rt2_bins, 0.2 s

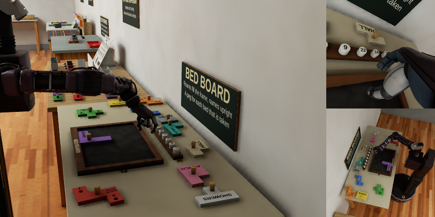R 577 -80 89, 0 0 -100, 85 -53 0, 44, tips 13 11 105, 20 68 105, 6 68 105, -8 34 56, -17 33 50. Base. Camera 430 -1459 641, 15 94 -32, 99 -15 0

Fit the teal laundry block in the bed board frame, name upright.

0 134 126 128 128 129 113 116 128 128 128 128 128 128 128 128 128 128 128 128 128 128 128 128 128 128
